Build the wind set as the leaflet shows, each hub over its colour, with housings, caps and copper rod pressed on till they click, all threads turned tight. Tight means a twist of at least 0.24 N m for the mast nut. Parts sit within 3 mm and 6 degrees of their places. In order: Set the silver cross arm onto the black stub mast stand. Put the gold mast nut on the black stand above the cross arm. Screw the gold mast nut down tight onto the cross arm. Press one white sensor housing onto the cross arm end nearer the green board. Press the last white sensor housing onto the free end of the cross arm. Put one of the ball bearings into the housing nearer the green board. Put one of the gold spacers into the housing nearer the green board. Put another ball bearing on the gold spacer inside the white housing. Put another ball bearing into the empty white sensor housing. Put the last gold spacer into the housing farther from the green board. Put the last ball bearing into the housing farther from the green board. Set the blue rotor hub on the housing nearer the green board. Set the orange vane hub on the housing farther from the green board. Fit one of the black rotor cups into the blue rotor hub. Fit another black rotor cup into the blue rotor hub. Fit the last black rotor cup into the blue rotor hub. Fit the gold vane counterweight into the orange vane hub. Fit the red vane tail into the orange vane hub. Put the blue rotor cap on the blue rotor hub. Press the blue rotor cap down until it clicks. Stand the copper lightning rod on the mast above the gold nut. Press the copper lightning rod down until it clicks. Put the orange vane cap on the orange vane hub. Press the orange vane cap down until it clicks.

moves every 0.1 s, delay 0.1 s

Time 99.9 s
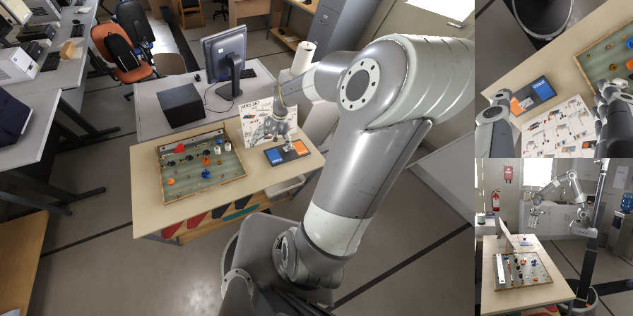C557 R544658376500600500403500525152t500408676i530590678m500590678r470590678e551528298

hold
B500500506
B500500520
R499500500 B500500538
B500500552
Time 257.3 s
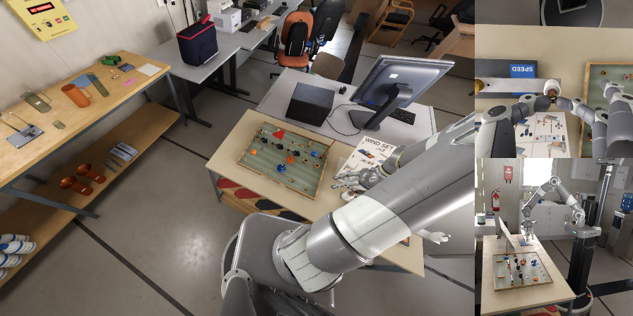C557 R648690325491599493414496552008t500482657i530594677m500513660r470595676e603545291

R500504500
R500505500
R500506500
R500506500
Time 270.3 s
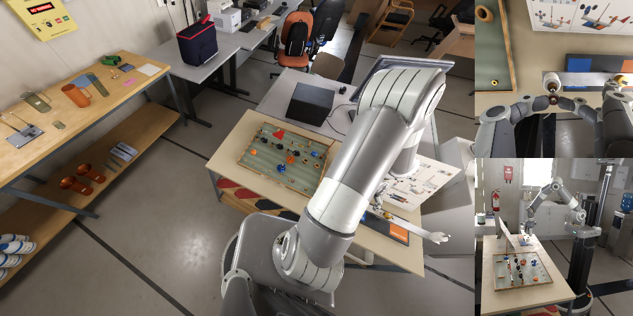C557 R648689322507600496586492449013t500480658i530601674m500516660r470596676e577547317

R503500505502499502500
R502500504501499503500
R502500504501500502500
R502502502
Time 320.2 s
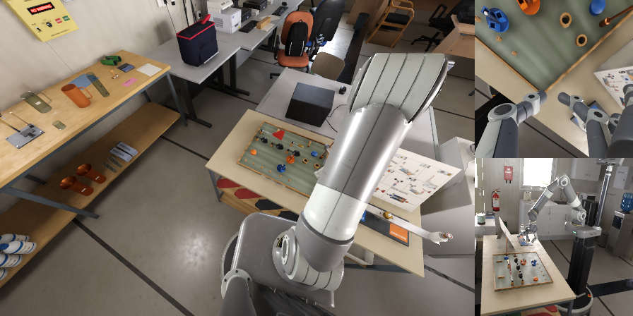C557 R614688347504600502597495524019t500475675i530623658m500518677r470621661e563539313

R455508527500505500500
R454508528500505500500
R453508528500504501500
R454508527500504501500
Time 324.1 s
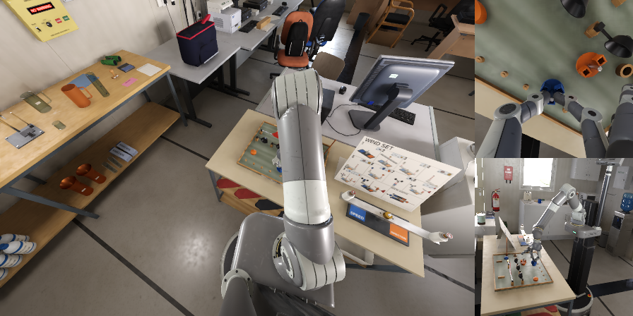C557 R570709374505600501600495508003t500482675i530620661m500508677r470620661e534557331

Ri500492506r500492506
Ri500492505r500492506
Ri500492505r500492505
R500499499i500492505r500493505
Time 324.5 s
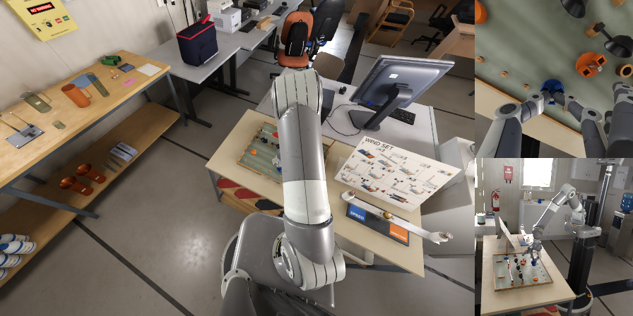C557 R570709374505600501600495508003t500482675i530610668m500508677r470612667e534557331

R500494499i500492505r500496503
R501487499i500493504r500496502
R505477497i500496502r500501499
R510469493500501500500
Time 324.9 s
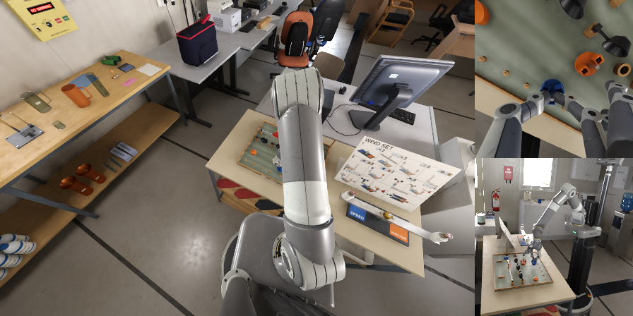C557 R570706374505600501600495508003t500482675i530601674m500508677r470605672e534555330

R521468485i500498500
R532473477
R538478474499501500500i500497501
R539480473
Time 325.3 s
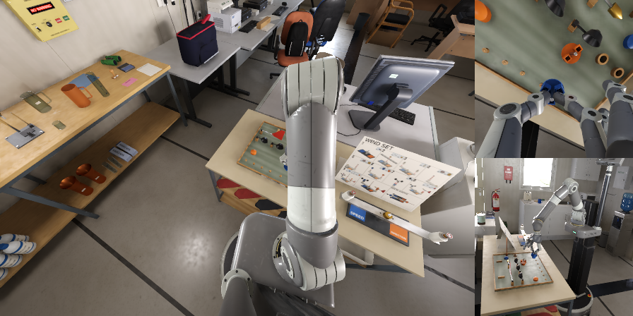C557 R579693368505600501600495507003t500482675i530597675m500508677r470602674e538545321

R540481472500501500500
R540481472500502500500
R540482472
R539482472499501500500
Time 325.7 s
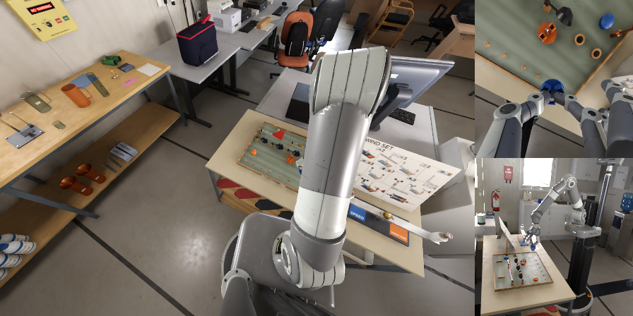C557 R597684355505600501600495505003t500482675i530596676m500508677r470602674e548538314

R539481472499501500500
R539481472499502500500
R539481472
R539481473500501500500
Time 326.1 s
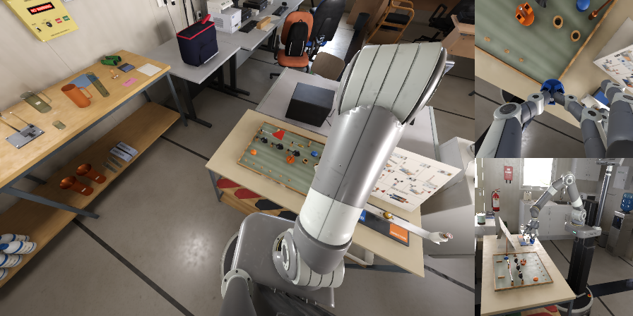C557 R614676343505600500600495503003t500482675i530595676m500508677r470602674e556533307

R540481472500501500500
R540482472
R540487472499502500500
R539493473
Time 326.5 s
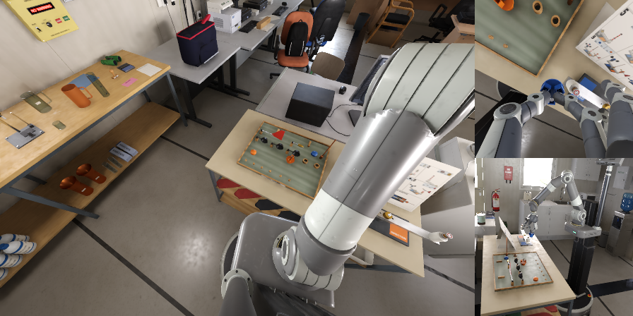C557 R632668331504600501600496502003t500482675i530595676m500508677r470602674e563531300

R534505476500501499500
R527516480500501499500
R518517488
R509512494
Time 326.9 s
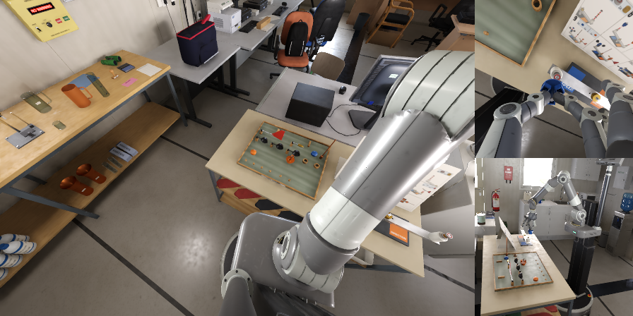C557 R647669320504600500600496500003t500482675i530595676m500508677r470602674e573534301

R503506497
hold
hold
hold
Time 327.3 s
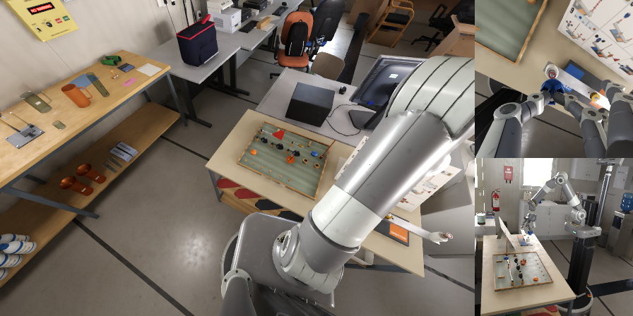C557 R649673318505600500600495500003t500482675i530595676m500508677r470602674e576535302

hold
hold
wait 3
R501500503500500501500
R501499507500499502500
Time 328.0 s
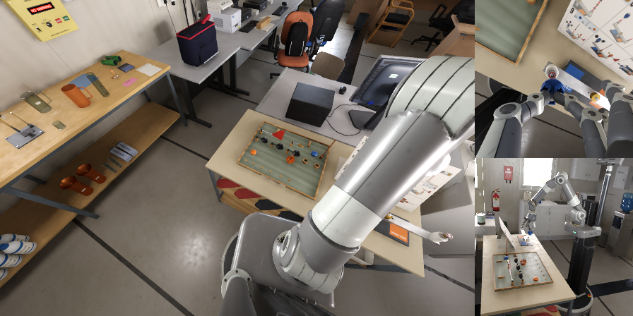C557 R649673318505600500600495499003t500482675i530595676m500508677r470602674e576535302

R502500513500499504500e504507510
R502500516500498505500
R501503512
R501504506500499502500
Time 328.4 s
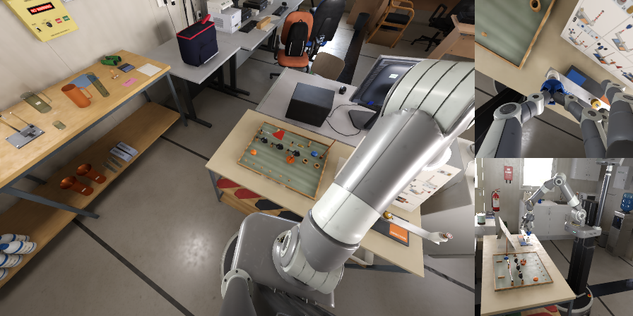C557 R650673324499600500600501502003t500482675i530595676m500508677r470602674e578538305

R500502502500500501500
hold
R500500500
hold
hold
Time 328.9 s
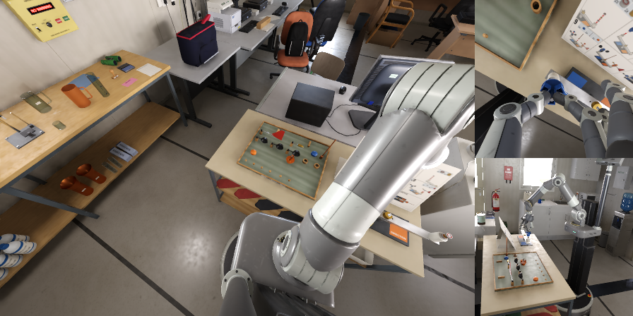C557 R650674325498600500600502502003t500482675i530595676m500508677r470602674e579540307

hold
R500501500
R500503500
R500504500
R500504500
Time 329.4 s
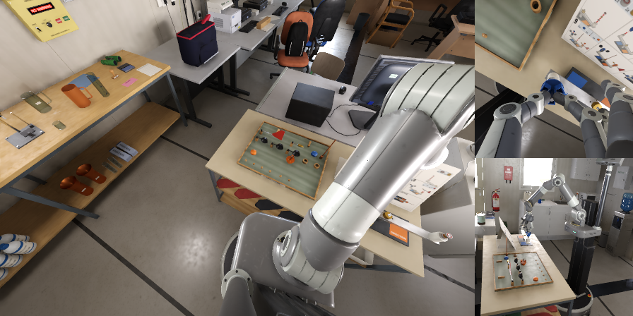C557 R650675325498600500600502502003t500482675i530595676m500508677r470602674e580540307

R500505500
R500506500
R500506500
R500505500
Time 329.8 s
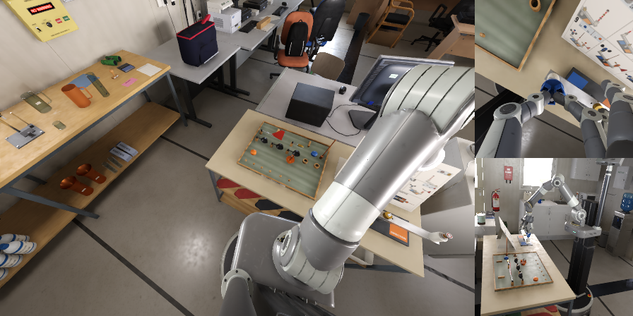C557 R650678325498600500600502502003t500482675i530595676m500508677r470602674e581541308

R499505500
R499505500
R500505500
R500504500
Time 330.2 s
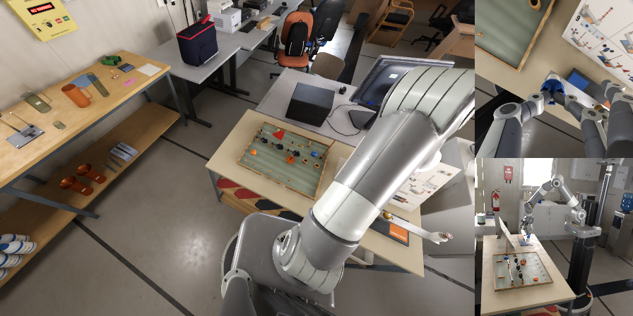C557 R650680325498600500600502502003t500482675i530595676m500508677r470602674e582542309

hold
hold
Ri500499500m500486494
Rt500505498m500493497r500503498
Rt500499500i500501500m500501500r500501500
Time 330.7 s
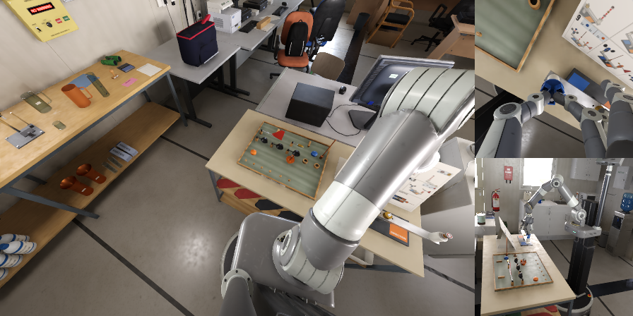C557 R650681325498600500600502502003t500482675i530595676m500508677r470602674e582543309

Rt500498500i500501500m500502500
Rt500497500m500502500
Rt500496500m500503500
Rt500494500i500509495m500509500r500507495
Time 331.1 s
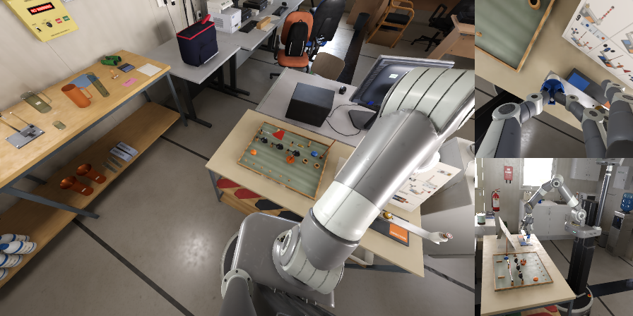C557 R650681325498600500600502502008t500480675i530596676m500511677r470602674e582543309

Rt500496500i500517491m500510500r500514491
Rt500499501i500519488m500508501r500513491
Ri500516489r500514490
Ri500512490r500510492
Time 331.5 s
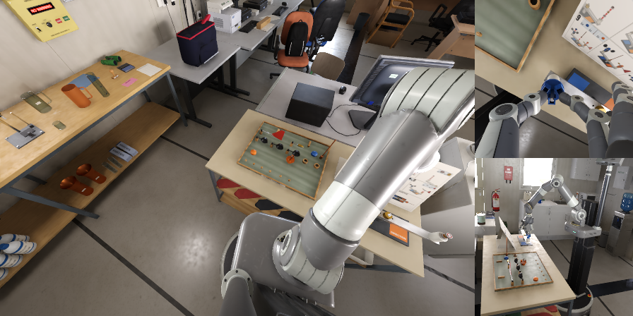C557 R650681325498600500600502502021t500476676i530612667m500520678r470615665e582543309

Ri500510493m500501500r500508493
Ri500506495
hold
Ri500502499
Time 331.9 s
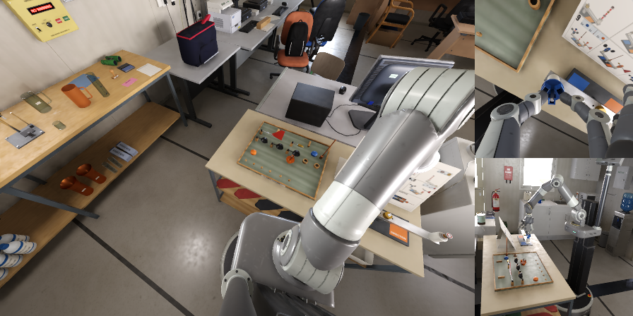C557 R650681325498600500600502502022t500477676i530623658m500521678r470624658e582543309

R500496500
R500490500
R497481503
R492471509
R482471519
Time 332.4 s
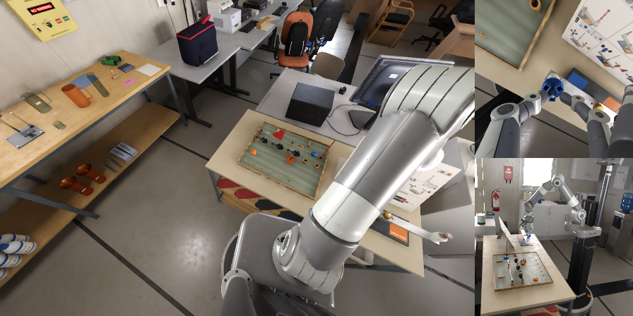C557 R649676325498600500600502502022t500477676i530625657m500521678r470624657e580540307

R472480529500500499500
R467495535
R466510536499499499500
R466519536
